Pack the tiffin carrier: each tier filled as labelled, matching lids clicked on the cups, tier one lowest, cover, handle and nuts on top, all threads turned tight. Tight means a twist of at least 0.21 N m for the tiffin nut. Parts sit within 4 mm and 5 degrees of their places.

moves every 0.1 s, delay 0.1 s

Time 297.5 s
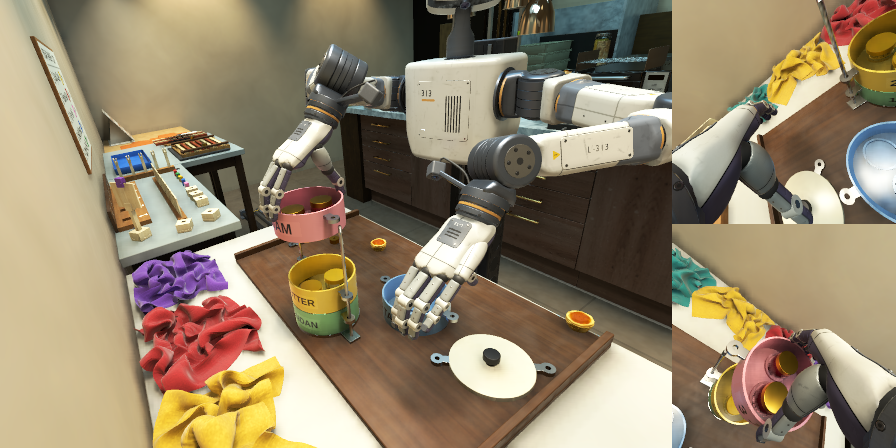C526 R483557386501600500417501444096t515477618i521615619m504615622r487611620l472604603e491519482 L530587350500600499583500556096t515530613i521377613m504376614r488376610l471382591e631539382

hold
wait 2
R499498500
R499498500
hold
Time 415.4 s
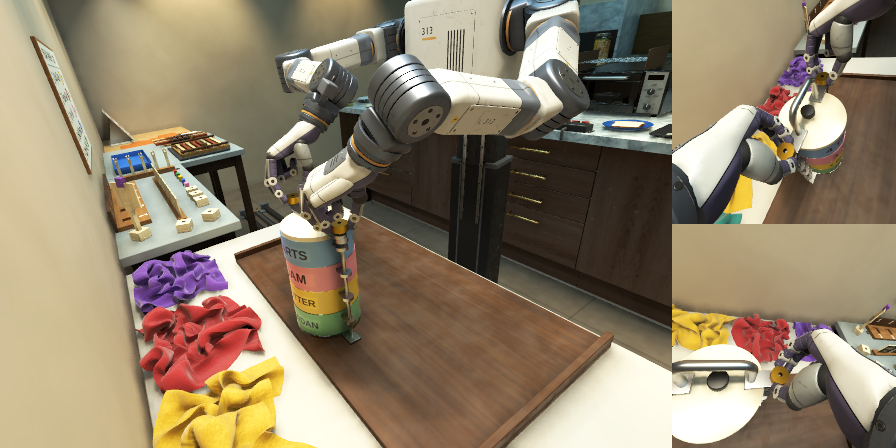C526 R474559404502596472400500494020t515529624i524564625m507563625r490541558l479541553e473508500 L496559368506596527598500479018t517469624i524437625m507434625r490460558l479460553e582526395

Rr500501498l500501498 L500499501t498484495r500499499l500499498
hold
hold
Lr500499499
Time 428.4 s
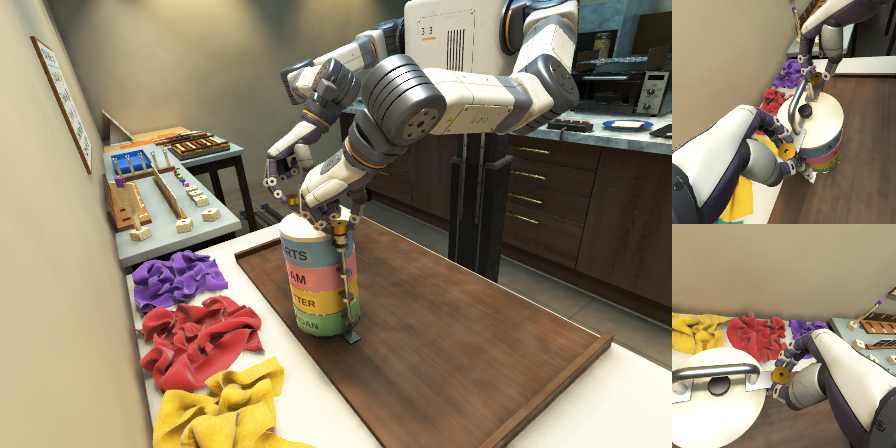C526 R474559403501596473400500498020t515530624i524564625m506565625r491541557l479541552e477515498 L496559368507596527597500475020t516471624i524436625m506436625r490459558l479459552e579524396

Rt501510497i499494498l500501499 Lt499490497r500499499
Rt501508498i499495499m500495499 Lt499493498i499504499m500505499
R500499501500498500500t500503499i500498499m500498499r501500500 L501499500500499500500t500497500i500501500m500502500
R500499500500495500500t500499500i500501500m500501500l500499501 L501499499500495500500t500501500i500499500m500499500r500500501
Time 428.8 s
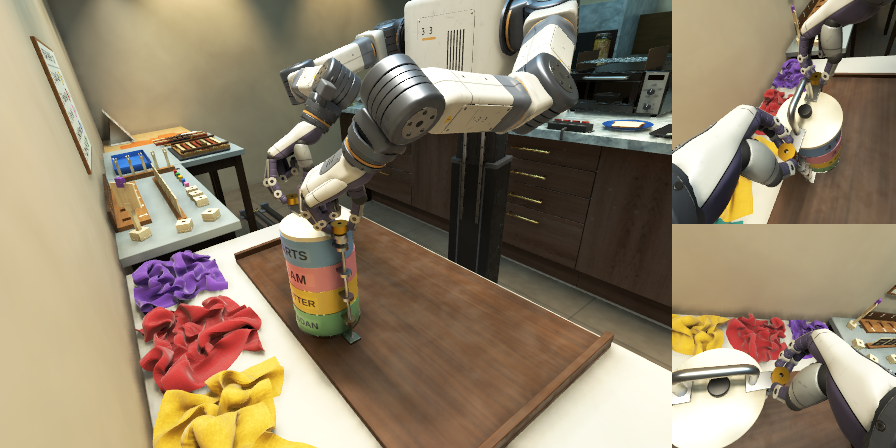C526 R474559403501596472400500498020t515529624i524564625m506565625r490542556l478542551e477515498 L496559368507596527597500475020t515471624i524436625m506435625r490458556l478458551e578523396

R500500500500484500500t500497500i500503500m500503500 L502500499500481500500t500503500i500497500m500497500
R499500500500472500500e484496522 L503500500500466500500
R499500501500461500500 L504500501500454500500i500498500
R498499500500456500500 L503499502500449500500
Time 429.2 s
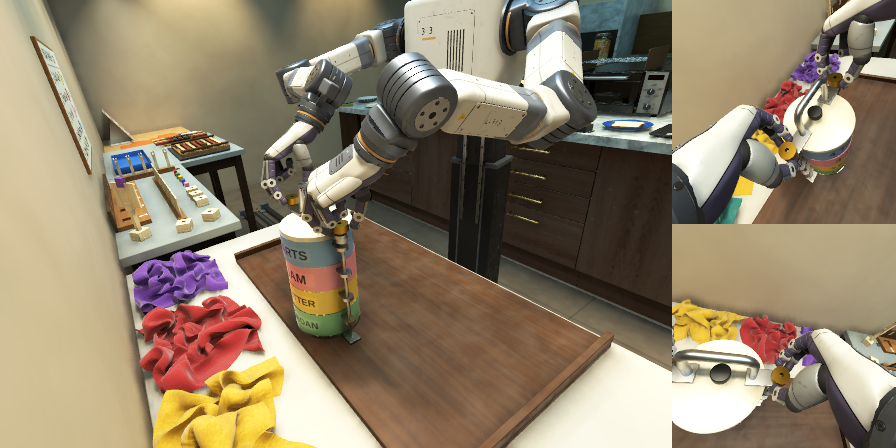C526 R474559403507596474404500473026t515526624i524567625m506568625r491541557l478541552e473515502 L497559368499596527600499505027t515474624i524432626m507432626r490459557l478458551e586530395

R498500500500454500500i500501500r499499502l501500501 L503500502500446500500m500500499
R498500499500453499500i500501500r500498503e489497522 L502500503500444500500
R498500498500454499500l500500502e492491514 L501500503500446501500
R498499498499456499500r500500502 L500499502500449501500
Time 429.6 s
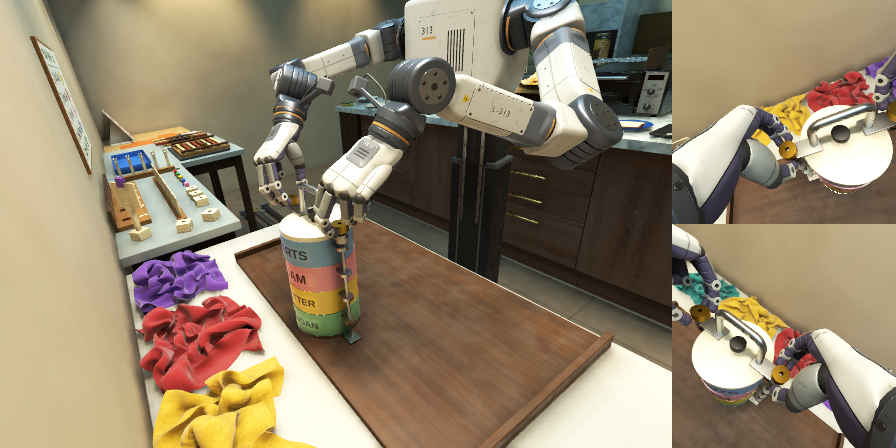C526 R474559404521596484437501422027t515526624i524568626m506568625r491540559l479541553e467514513 L497559369482596520572500570028t515474624i524432626m507431625r490459557l478458551e599541396

R498499498499459500500r499500503l500499504 L501500502500452500500i499502499
R499499497499463499500t500499500r499500503 L500499502500455500500
R499500498499469500500r500500504l501499504 L499500502500463500500
R500501499499481500500r500501503 L499500501500478499500i500501500
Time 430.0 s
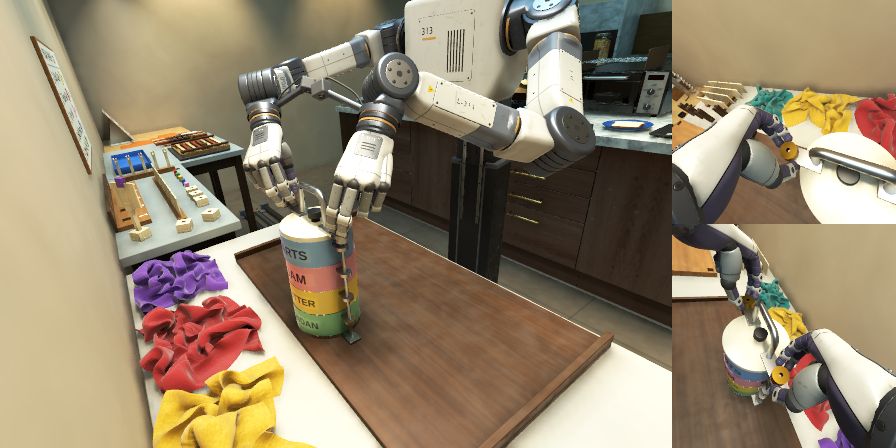C526 R473558403528596497485501401028t515526624i524568626m506568625r490540562l478540557e467513512 L497558369472596504517500599027t515474624i524432625m507431625r490459557l478458551e592545402

Rr500501503l500500502
Rr500500502
R501499500 L501500500500500500500
hold
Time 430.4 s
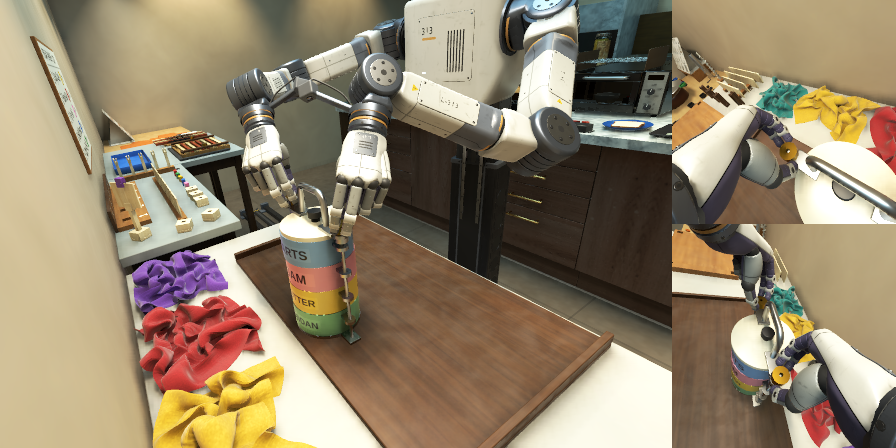C526 R473559403528596499496500400028t515525624i524568626m506568625r490540565l478539559e469515509 L497558369473596501504500600027t515474624i524433625m507431625r490459557l478458551e587545404

Rt500501500i500497500m500498500 Lt500499500m500502500r500501504l500502505
R499500500500501500500t500509500i500494500m500495500 L500500500501501500500t500496500i499500500m500504500r500501509l501503508
R500500500500502500500 L500500500501503500500i499500500
R500501501500513500500t500504500m500499500 L500501499500515500500i501500500m500501500
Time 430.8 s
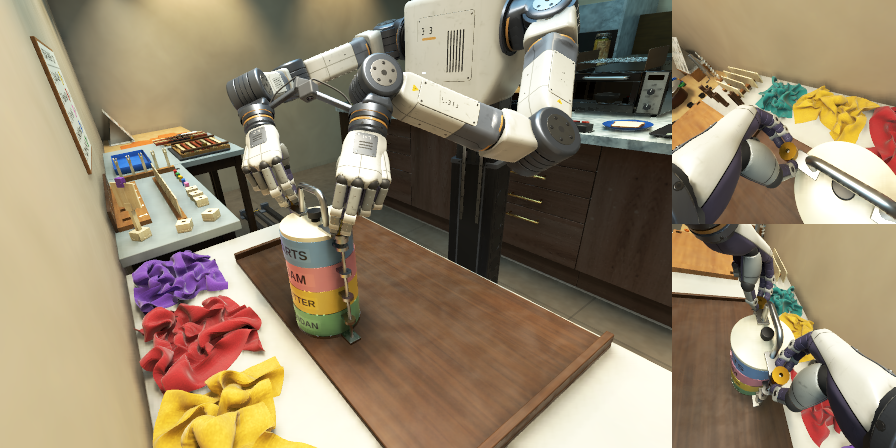C526 R473558403528596499495500400022t515528624i524565626m506566626r490540566l478539559e469515509 L497558369473596502505500600024t515472624i523432625m507433625r490460563l479461557e587545404

R500501502500526500500i499497499m500497499e491491515 L500501498500531500500t501500500i500501500
R501501503500537500500t501508497i499494498m500494497r500501498l501500498e492496516 L500500498500544500500t500494499i500504499m500503499r500500499l500500499
R502500502500541500500t502514495i498491497m500491496r500500497e497505509 L499499497500549501500t501488497i499506499m499506498r500500497l500500497
R502501502500544500500l501500497 L499500498500552501500t501485496i499507498m499507498l501500497
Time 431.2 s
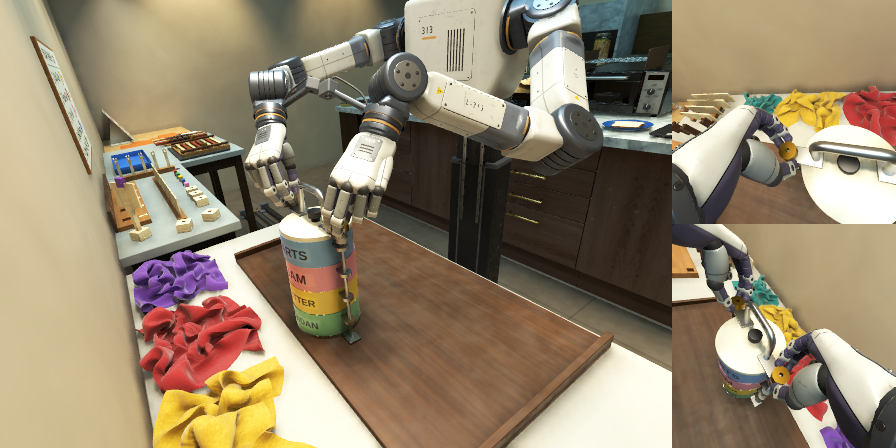C526 R473559403525596489461500408021t515530624i524565626m506566625r490540565l479539558e466513514 L497559369477596513546499589022t515471624i524433625m506434625r490460566l479461559e594544400

R502500502500546500500t502513496r500500497 L498499498500554501500i499508498r500500497
R502500502500548500500r500500497l500500498 L497499499500556501500t501487496i499509498m500506498r500500497l501499497
R502500502500548500500l500500498 L497499499501557501500
R502499502500545500500r500500497l500500498 L497499501501553501500r500500497
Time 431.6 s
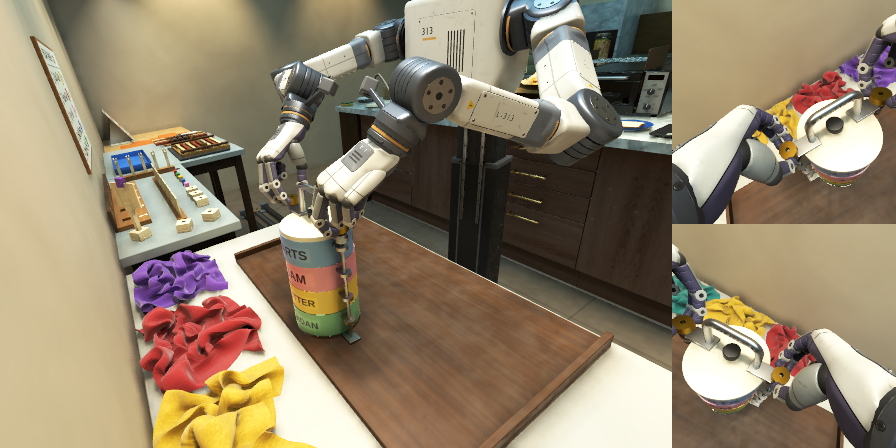C526 R474559403514596476415500447020t515530624i524564625m507565625r491540561l479540555e468516511 L497559368491596526593499537019t515469624i523434625m506436624r490460562l479461555e597538395

R502499501500541500500 L497499502500549501500r500500497l500500498
R502499501500533500500r500501497l500501498e519499471 L498499502499539501500
R501499501500520500500 L499499503499524501500r500499497l500500498
hold
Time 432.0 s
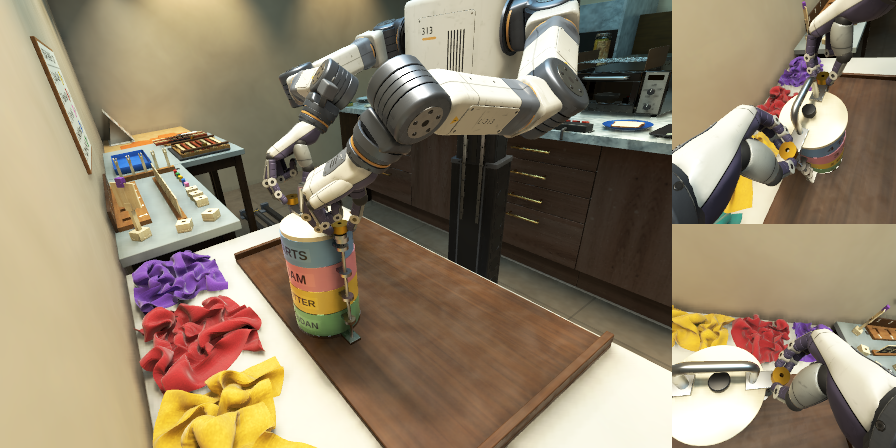C526 R474559403501596472400500495020t515530624i524564625m507565625r491540558l479540553e476517500 L496559368506596527598500478019t515469624i523434625m506436624r490460559l479460553e582525395

Ri499493498m499493498r499501498l500501498
Lr499499499l500499499
hold
Rr500502499
R501499501 L500499501r500499499l500499500
R501499502
hold
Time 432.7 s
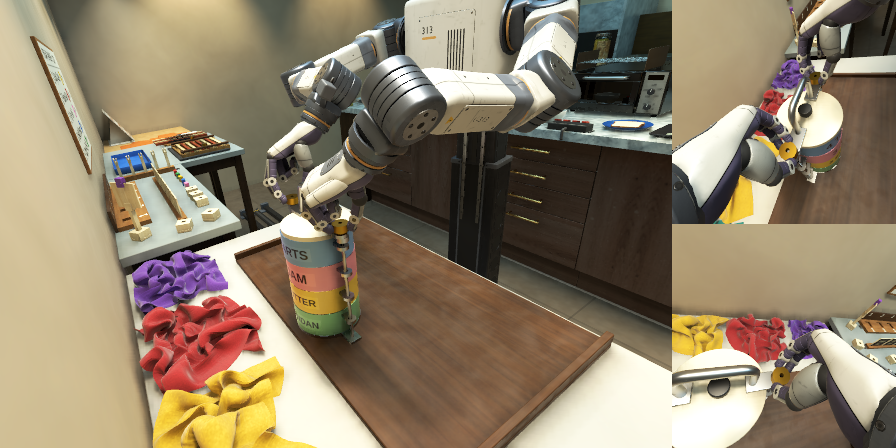C526 R474559403500596472400500498020t515529624i524564625m506565625r490543556l478541551e477517498 L497559368507596527596500474019t515470624i523435625m506437624r490458556l478459551e579522396

hold
hold
R501498501500498500500t501509498i499495499m500495499 L501499502500498500500t501491497i499505498m500503499
R501498501500495499500t500502500i500499500m500499500 L502499502500493499500t500498500i500501500m500501500
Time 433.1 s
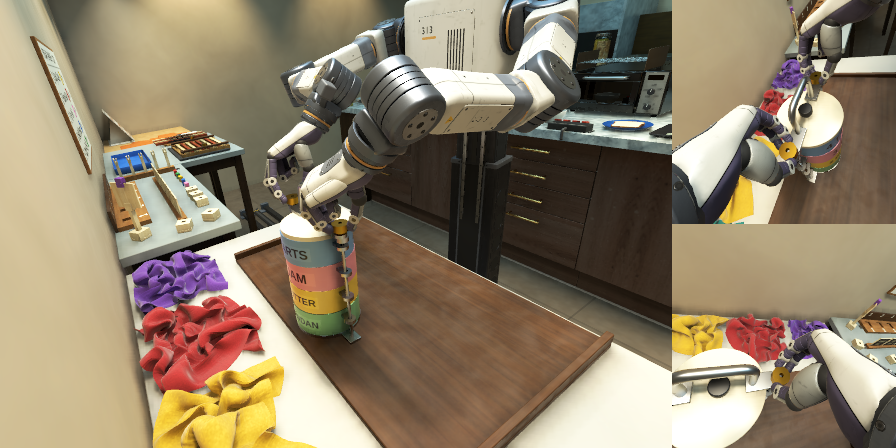C526 R474559404500596472400500498020t515530624i524564625m506565625r490543556l478541551e477517498 L496559368507596527597500474019t515470624i523435625m506437624r490458556l478458551e579522396

R500498501500483499500t500498500i500502500m500501500 L503499501500479499500t500502500i500498500m500498500
R499499501500471500500t500497500i500503500m500503500 L504499501500465500500t501503500i500497500m500497500
R499499501500460500500e479496533 L505499502500453500500
R498500501500455500500 L504500503500447500500
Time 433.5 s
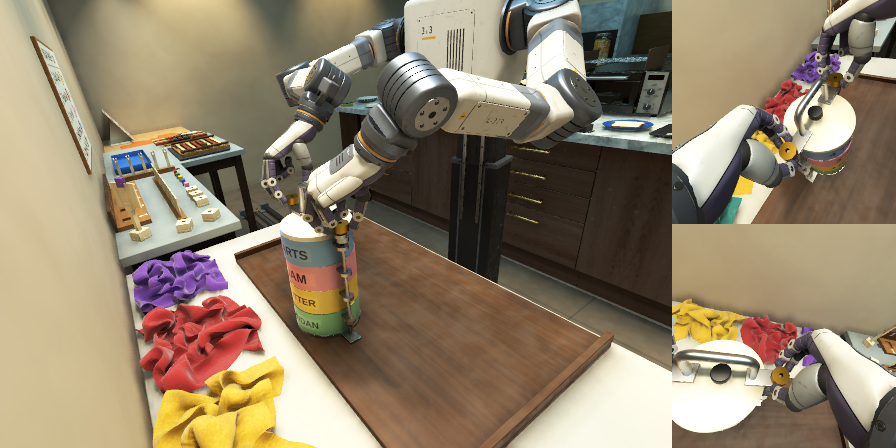C526 R474559404508596474404500471025t515527624i524566626m506567625r490543556l478541551e473517503 L497559368499596528600499506025t514473624i523432625m506433625r490458556l478458551e587530395

R497499500500454500500t500501500 L502500503500445500500e529526505
R497501499500453499500t500501500 L502501502500444500500m500502499
R498500498499455499500e493494512 L501499502500446501500m500502499
R498500498499457499500i500498500 L501500503500449500500m500502499
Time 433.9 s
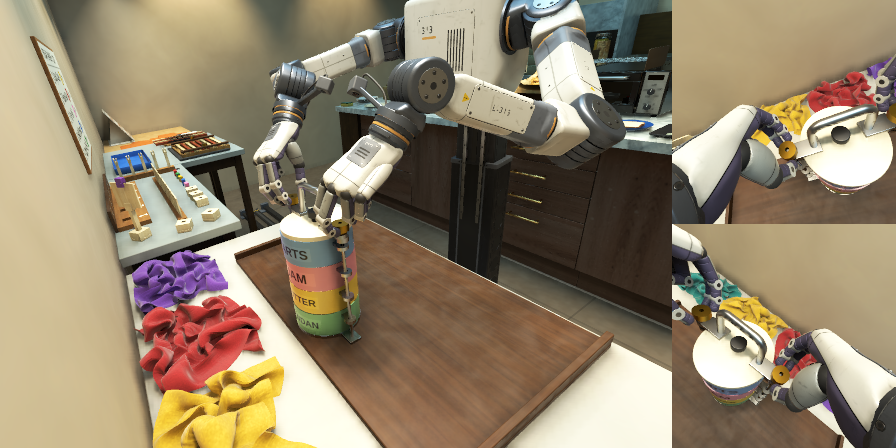C526 R474559404522596484439501421026t515527624i524568626m506569626r490543556l478541551e467515513 L497559369481596519570499571026t515473624i523431625m506433625r490458556l478458551e599540396

R498499498499460500500i500499500 L500500503500452500500
R499499498499463500500t500499500i500501500r500499501l500499501 L499500503500456500500
R499500499499470500500 L499500502500464500500
R500500499499482500500 L500500501500479499500i500501500
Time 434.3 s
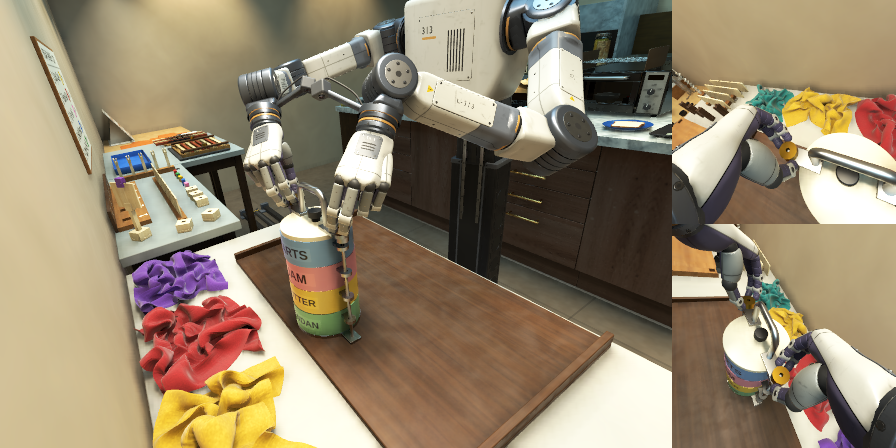C526 R473558404527596497486501401026t515527624i524568626m506568626r490543556l478541551e467515512 L497558369472596504516500599026t515473624i523431625m506434624r490458556l478458551e593545401

R500500500500493500500r500499502l500500502 Lm500500501
Rr500498503l501498502 L500500501501498499500
Rr500499506l501499505
L500500500500500500500m500499500r500501502l500501501
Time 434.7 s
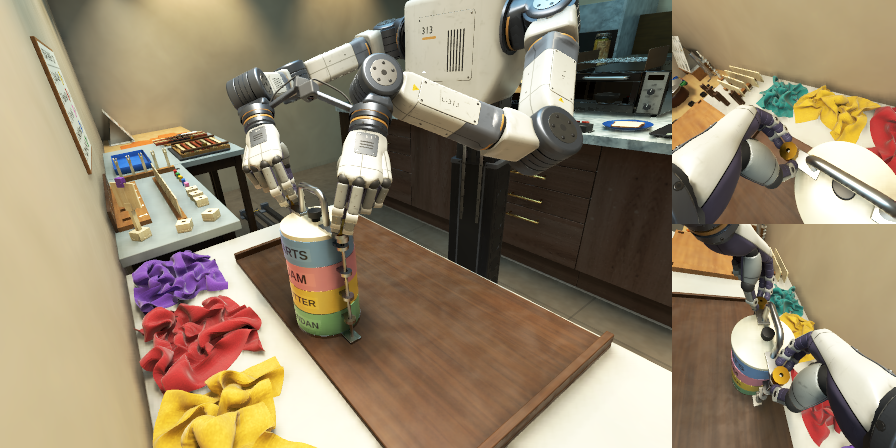C526 R473558404528596499497500400027t515526624i524568626m506568626r490541559l478539553e469516509 L497558369472596501503500600026t515473624i523432625m506434625r490458556l478458551e588545404

Rr500500504
Rl500500502
Rr500500502l500500502 Lt500501500r500500503l500500502
Rr500500502 Lm500499500r500500504l501501505
Lr500501503
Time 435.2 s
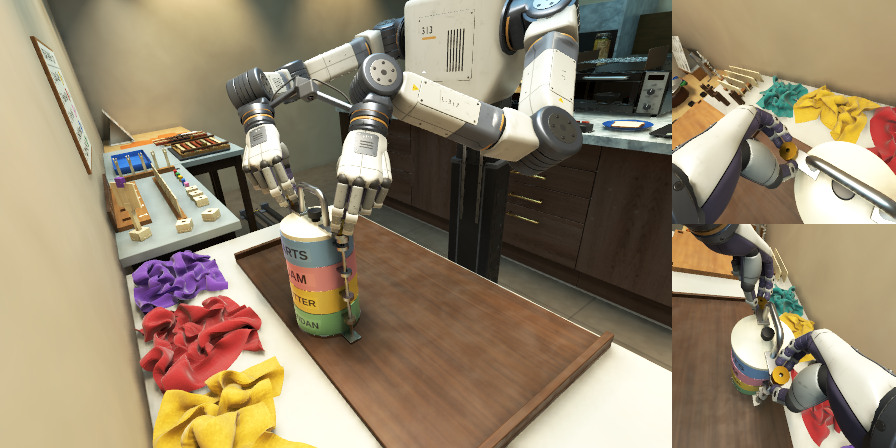C526 R473558404528596499496500400027t515526624i524568626m506568626r490540564l478539558e469516510 L497558369472596501503500600026t515473624i523432625m506433625r490459558l478459552e588545404

R500501499 L501500500r500500502
Lr500500502l500500502
Rt500499501 Lr500500502
R500500500l500500501
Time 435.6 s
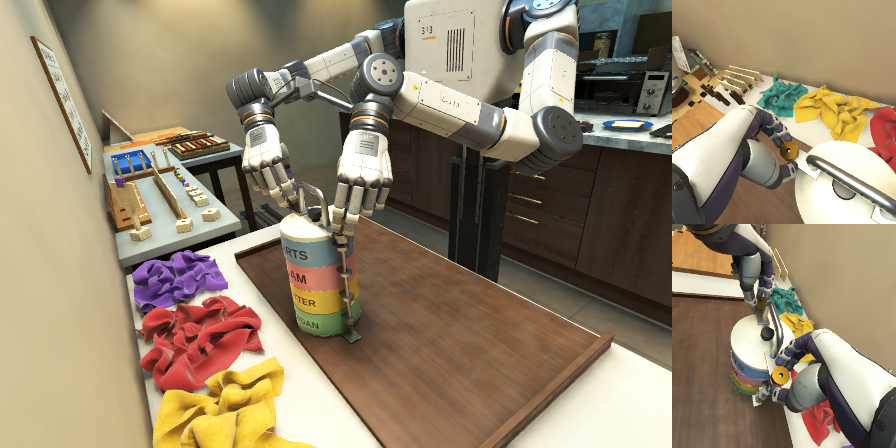C526 R473559403528596499496500400027t515526624i524568626m506568626r490540565l478539559e469516509 L497558369472596501503500600027t515474624i523432625m506432625r490459562l479460557e588545403

Rt500499500r500500501 Lr500501501
Rt500504500i500495500m500496500 Lt500498500i500503500m501503500r500501503l501501502
R500500500500501500500t500506500i500493500m500494500 L499500500500501500500t500492500i500504500m501504500
R500501501500503500500 L499500499500504500500i501500500r500500502
R500501502500514500500t500501499i500497499m500498499 L499500499500517500500t500500501i500499500m500504501
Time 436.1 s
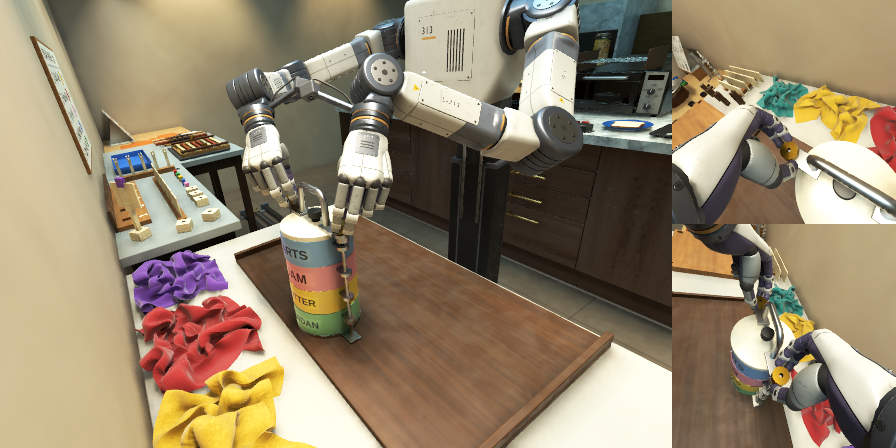C526 R473559403528596499496500400023t515528625i524565626m506566626r490540566l478539560e469516509 L497559369472596501504500600024t515472624i523433626m506434625r490460566l479461559e588545403

R500501502500527500500t501506498i499496498m500496498r500500499l501500499 L499500498500532500500t501498499i500503499m500501499
R501501502500537500500t502512497i498493498m500493497r500500497l501500497 L499501497500543500500t501492497i499506498m499504498r500500497l500500498
R501500503500541500500t502516495i498491497m500491496 L499500498501548500500i499506499l501500497
R501500503500542500500r500500497 L499500498501550500500t501491498r500500497
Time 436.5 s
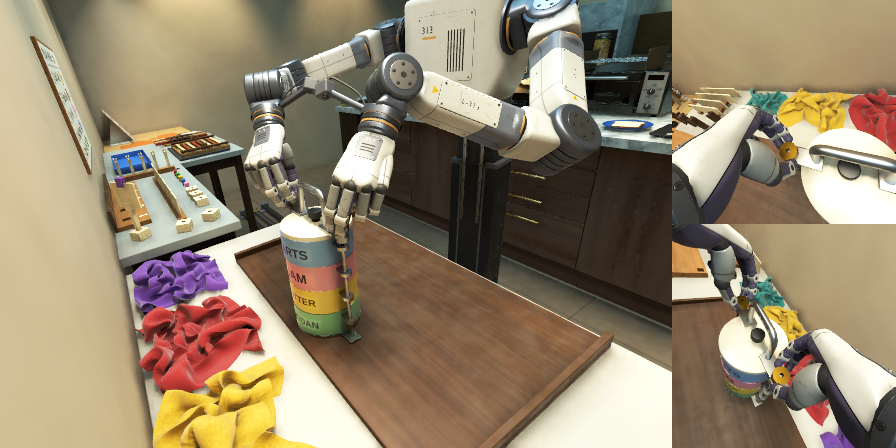C526 R474559403526596491467501406021t515529624i524564626m506565626r490540565l479539559e467514514 L497559369475596511539500592021t515471624i524434625m506436625r490460566l479461560e595544400

R501500502500544500500t502514496i498490497r500500497l501500498 L498499498500553501500t500491498i499506499r500500497l501499497
R502500502500547500500l501500498 L498500499500555501500t500490497i499507498m500504498r500500497
R502500502500548500500r500500497l500500498 L497500499500556501500t501488497i499508498m500505499r500500497l500500497
R502500501500546500500m500492497r500500497l500500498e518501467 L497500500500554501500t501487496m500505498r500500497l500500498
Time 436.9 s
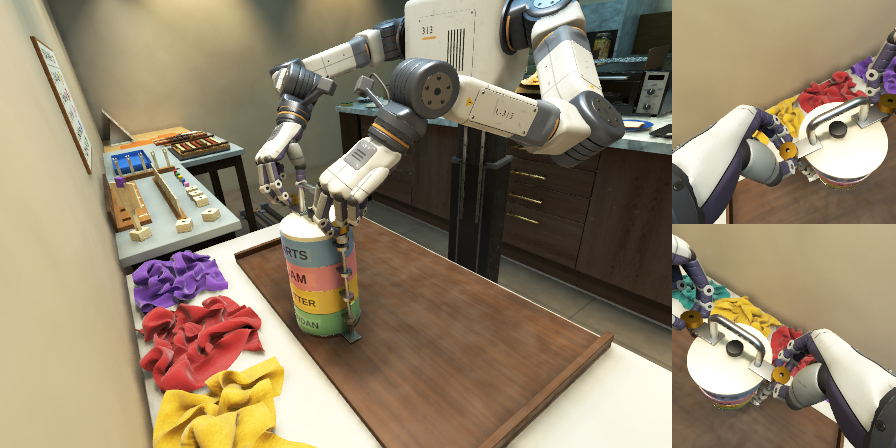C526 R474559404517596478420500440019t515530624i525564626m506565625r491540561l479539556e468514512 L497559368488596525589499546020t515470624i523434625m506436624r490460562l479461556e598538395

R501499501500542500500 L497500501500550500500l500500498
R501499501500533500500r499501497l500501498 L498499502500540500500t500488496r500499497l500499498
R501499501500519500500 L499499502500523500500
hold
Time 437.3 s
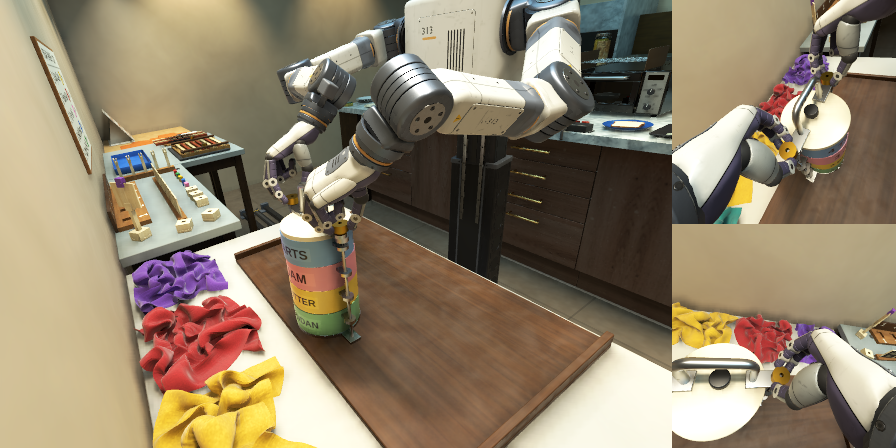C526 R474559404503596472400500491019t515530624i524563626m506565625r490540559l479540553e475515500 L497559368505596528598500482019t515469624i523434625m506436624r490460559l479460553e582525395

Ri498492498r500501499l500501499 Lr499499499l500499499
hold
Rt501513496i498493498m500494498r500501499 Lt502489497i499507498m500504499
R500499501500499500500t500505499i499497499m500497499 L501499501500498500500t501496499i500503499m500502499
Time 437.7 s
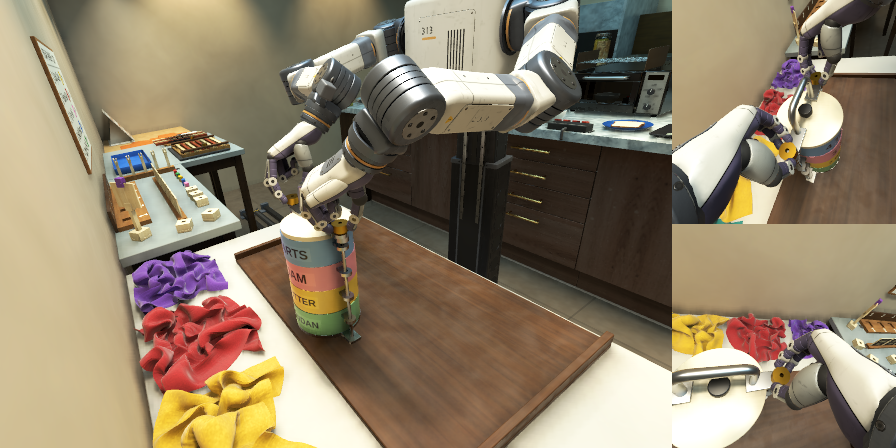C526 R474559404501596472400500498019t515530624i524563626m506565625r490542557l478541552e476515498 L497559368507596527597500475019t514470623i523434625m506436624r490459557l478459552e579522396

R500499501500496500500t500499500i500501500m500501500r500499500l500499501 L502499501499495500500t500501500i500499500m500499500r501501500l500501501
R500500501500485500500t500497500i500503500m500503500 L503499501499483500500t500502500i500498500m500498500
R499500501500473500500t500497500i500503500m500504500e484497523 L503499501499467500500i500498500
R499500501500462500500 L504500501500454500500
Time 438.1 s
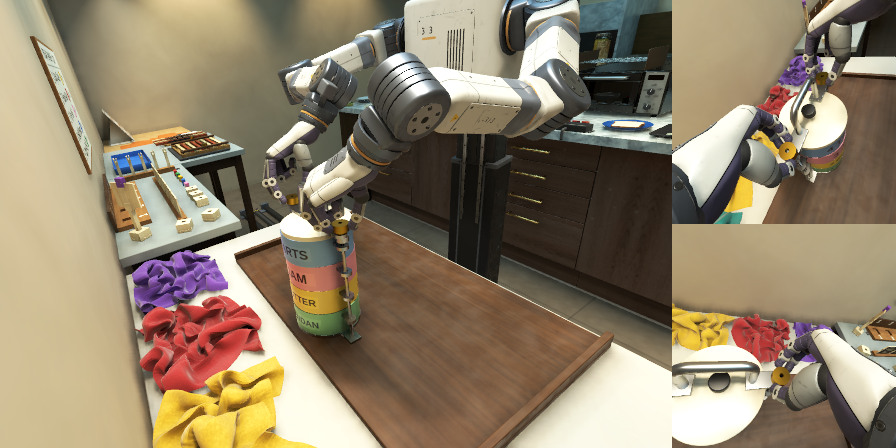C526 R474559404504596473401500485024t515527624i524566626m506567625r490541557l478540552e475515500 L497559368504596527599499488023t513472624i523433625m506434625r491460557l478460552e582526395

R498499500500456500500i500503500m500501500r500500501 L503500502500448501500e539536503
R498500500500453500500i500502500r500500502l501499502 L503501502500446501500
R497500499500453499500r500501505l501498503 L502500503500444501500i500501500e513527512
R498500499499454499500r500499504l501499505e492493513 L502499502501445500500
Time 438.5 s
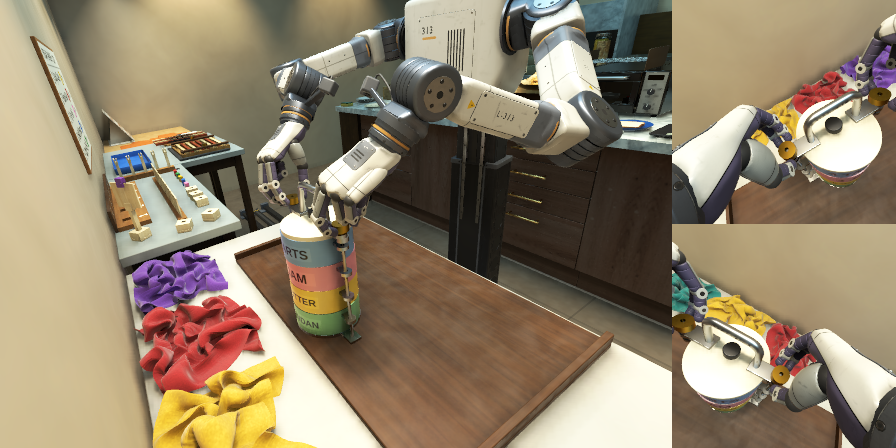C526 R474559404518596480425500433028t515526624i524569626m506569625r490541558l478540554e468514511 L497559369485596523584500554025t514472624i524431625m506433625r491460557l478460553e598539396

R498499498499457499500r500500503 L500499503501448500500m500501499
R498499498499459500500r500500502 L500500502500452500500m500502499
R499499497499463499500r500500502l500500502 L500500503500456500500i499502500
R499500498499468500500r500500502 L500500502500462500500
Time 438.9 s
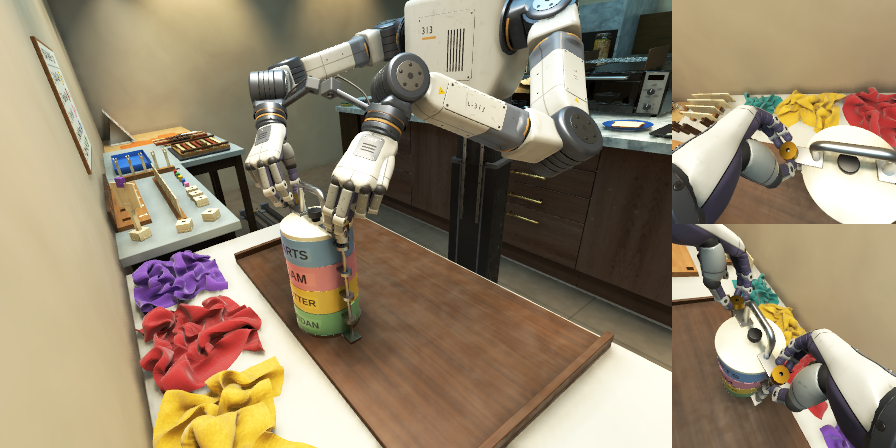C526 R473559404526596493473501404028t515526624i524569626m506568625r490541563l479539558e466513514 L497559369473596508531500595024t514472623i524432625m506434624r491460557l478460553e595546401

R500500499499480500500r500500502 L499500502500476499500i500501500
Rr500500502 L499501501500490499500m500499500
hold
Li500499500
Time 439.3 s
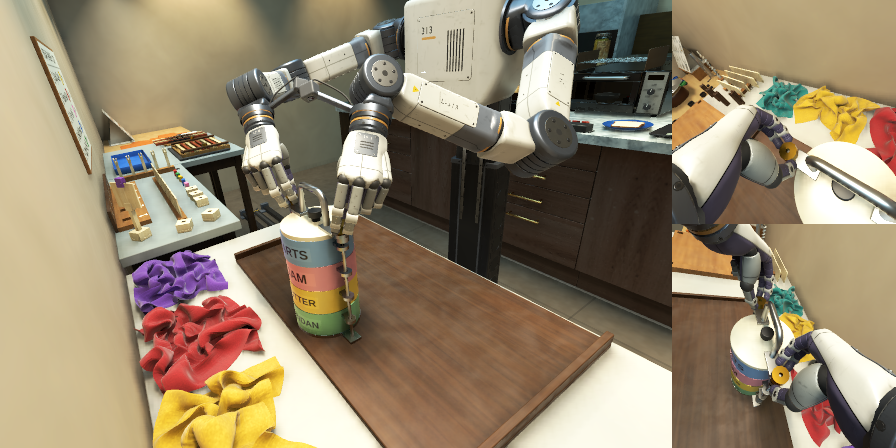C526 R473559404528596499496500400028t515526624i524569626m506568625r490540565l479539559e469515510 L497559369472596500503500600024t514472624i523433626m506434624r491460557l478460553e587547405

R500500500500500500500t500501500i500497500m501499500 L500500500t501501501i500502500m501498502r500500502l501500502
Rt500505500i500493500m501495500 L499500500500501499500t501498501i500506500m501502502r499500509l501501507
R500501500500502500500 L499500500500503499500t501497501
R500501500501512500500t500505500i499498499m500495500 L499500499501514500500t501495500i500501500m500505500
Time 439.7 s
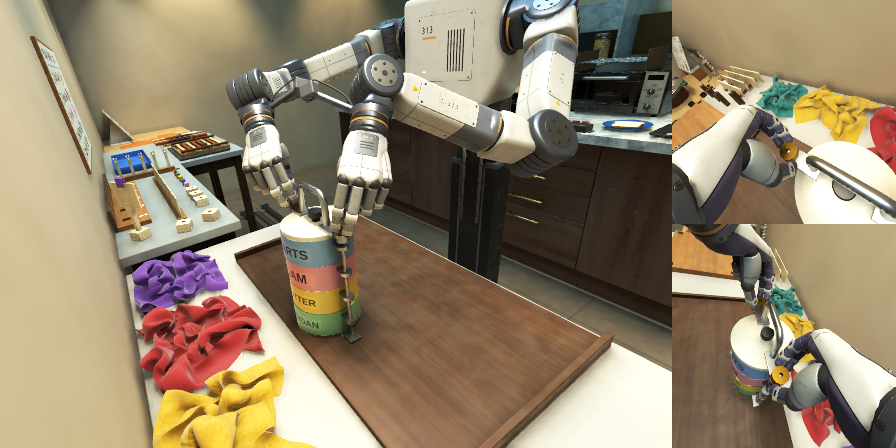C526 R473559404528596499496500400023t515528624i524566626m507566625r490540566l479539559e469515510 L497559369473596501504500600023t514472624i524434626m506434626r490460562l479461557e587546405

R501501502501525500500t500503499i499496499m499499499e491490514 L500500498501529500500t501500499
R502501503500535500500t501509497i499494498m499497498r500500499l500501499e491494516 L500500498500542500500t501493498i499506498m500504498
R502500503500541500500t502514496i499491498m499494498r500500497l501500497e497507510 L500500498500549500500t501488497i499510498m500505498r500500497l500500497
R502500502500544500500t503512497m500494498l501501497 L499500498500552501500t501485496i499511497m500506497l501500497
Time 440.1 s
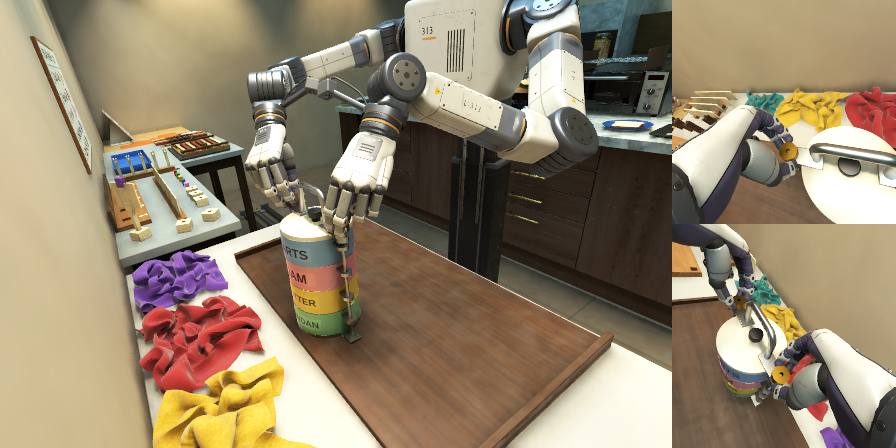C526 R473559404526596490463500407021t513530624i524565626m506566625r490540565l478539559e466513514 L497559369476596512543500590021t515471624i524434626m506436625r490460566l479461560e593546402

R502500501500546500500t504512497i498490498m500493498r500500497 L498500499501554501500t501485496i499511497m500507497
R502500501500547501500t504514496i498490497m500493497r500500497l501501498 L498500499501556501500i498512496r500500497l501499497
R502500501500548500500l500500498 L497500499501556500500i498511497
R502500501500546500500r500500497l500500498e518502466 L497500500500555501500t502485496r500500497
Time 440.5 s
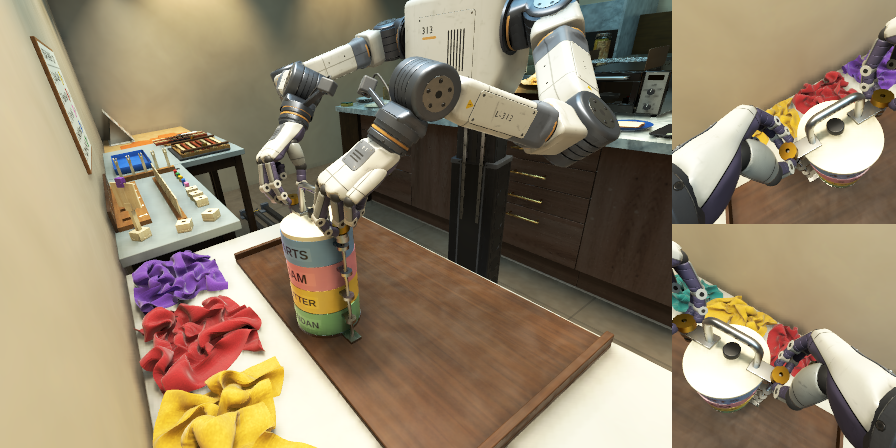C526 R474559404515596477416500445019t514530624i524564626m506564625r490540561l479540555e468516512 L497559368490596526592499539019t514470624i524435626m507436625r490460562l479460556e597539396

R502499500500542500500m500495498r500500497l500500498 L497500501500550501500r500499497l500500498
R502499500501534501500 L498500501500540501500
R501499500501521500500r500501498l500501498 L499500502500524500500r500499497l500500498
R500499500501509500500 L500500502500510500500t502485496m499506498l500499498
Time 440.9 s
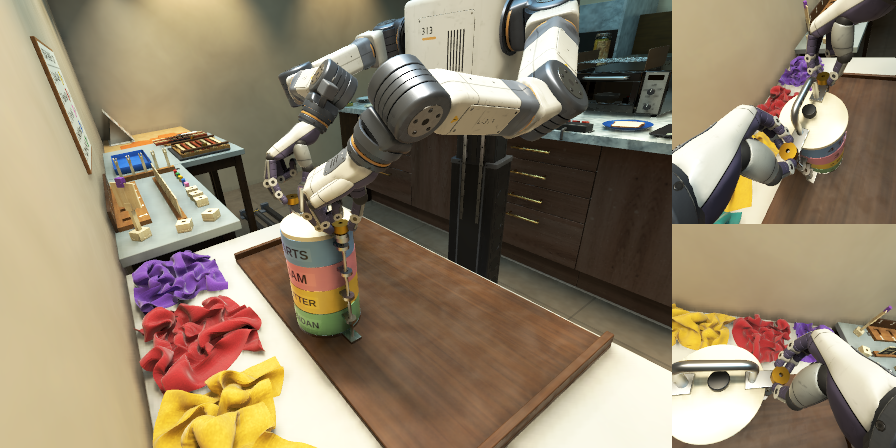C526 R474559404502596472400500493019t514530624i524564626m506564625r491540558l479540553e475517500 L496559368506596527598500479019t514470624i524436626m507437625r490459559l479460553e582526395

R500499501 Lr500499498
Rr499501499l500501499
Rt503510497i499494498m500498499 Lt503486496i499510497l500499499
R500499500t501504499i499497499m500499500 L501500501t501494498i499504499m500502499
R500499500500499500500t500499500i500501500m500501500r501499501l500499501 L502500501499499500500t500501500i500499500m500499500r500501500l500500501
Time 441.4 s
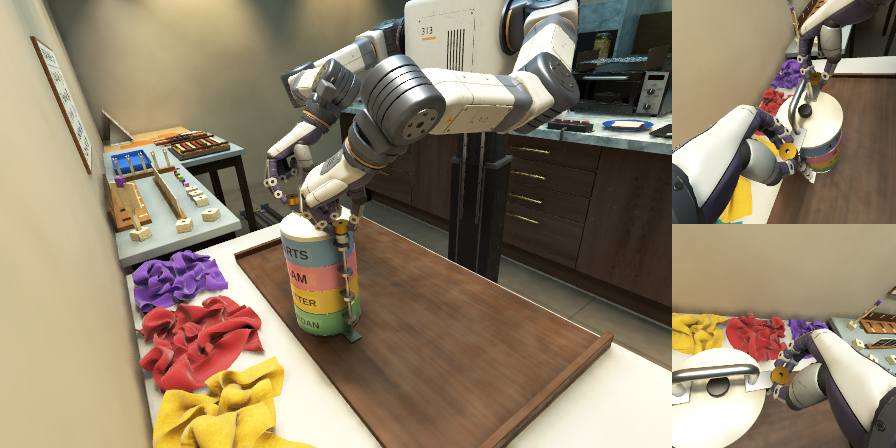C526 R474559404501596473400500497020t514529624i524564626m506564625r490542557l478541551e477517498 L497559368507596527597500474019t514470624i524436626m506437625r490458557l478459551e579523396

Rt500498500i500502500m500502500 L502500501499498500500t500503500i500497500m500497500l500501501
R500499500500498500500t500497500i500503500m500503500 L502500501499497500500t500504500i500496500m500496500
R501500500500497500500m500503500 L501500500500496500500
R500500500500496500500i500502500m500501500 L501500500500495500500m500498500
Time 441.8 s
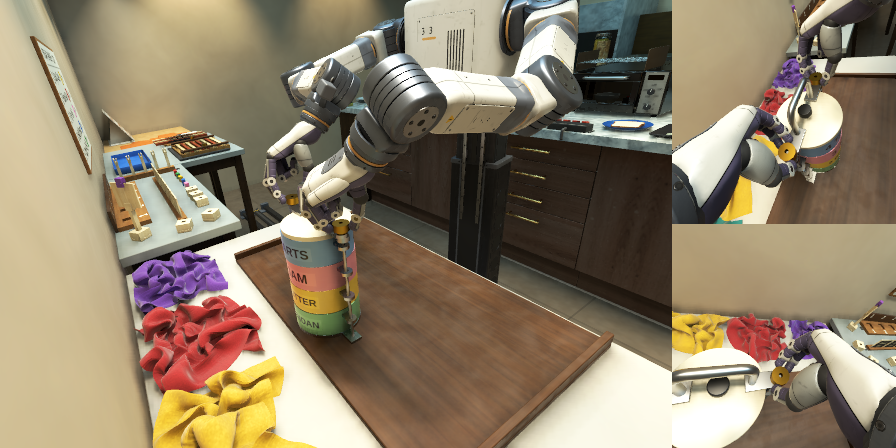C526 R474559404501596473400500496024t514527624i524566626m506566625r491541558l478541552e477517498 L497559369507596527597500476025t513473624i524433626m506434625r490459557l478459552e580524396

R499501500500487500500t501500500i500502500r499499502l501499502 L501500499500484500500i500499500
R498501500500473499500t501500500m500501500l501499504e484497523 L502500500500468500500t501500500r500501502l501500502
R498500501500462499500r499501505l500499503 L503501500500455500500r500499504l501502503
R499499501499456500500r500500504 L503499502500448500500i500500499r500500505l501501505
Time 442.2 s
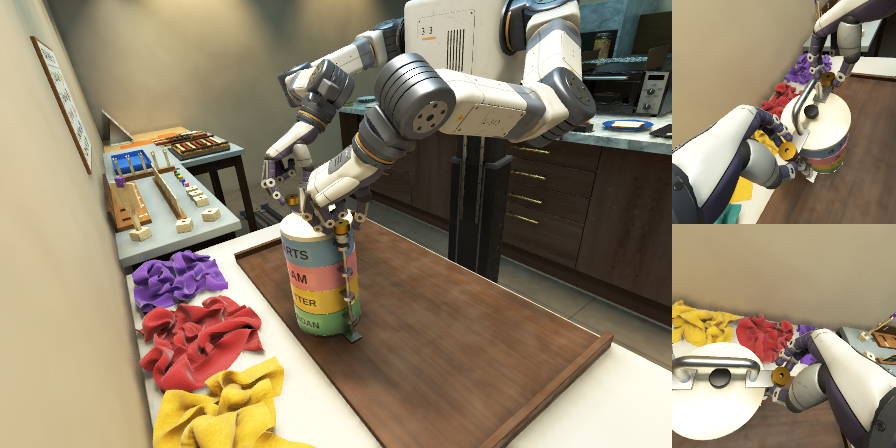C526 R474559403506596474402500478027t514526624i524569626m506567625r490540559l479540554e473517503 L497559368501596527600499498029t513475624i524431626m506432625r490460557l478459552e587531395

R498499500499454500500l500500502e484496529 L503499503500446500500t501500500i500501499m501500500r500500503
R497500499500454500500r500499503 L502499503500446501500r500500502l500500503
R497500498500455499500r500500502 L501500503500446501500r500500502
R498500498499457499500r500500502l500500502e497495504 L500500502500448501500l500500502
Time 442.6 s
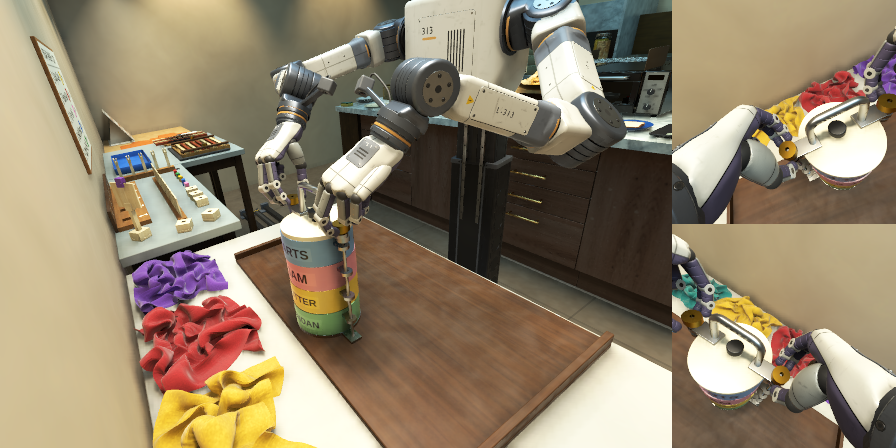C526 R473559404520596482432501427028t514526624i524569626m506569625r490540564l478539557e467515513 L498559369483596521578500563029t514475624i524431625m506432625r490460562l479461557e600541396

R498499498499459499500 L500500502500451500500r500500502
R498499498499463500500 L500500502500456500500r500500502
R500500498499468500500l501500501 L499500503500462499500
R500500499499480500500 L499500501501476499500
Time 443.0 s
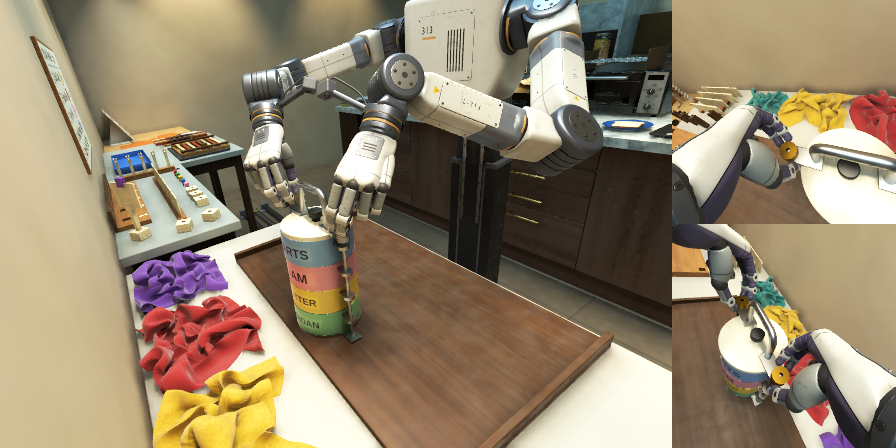C526 R473559404527596495480501402028t514526624i524569626m506569625r490540566l478539559e467514512 L497559370473596506523501597028t515475624i524431625m507431625r491459564l478461559e593545401

hold
Lr500500501
hold
Ri500497499 Lm500501500
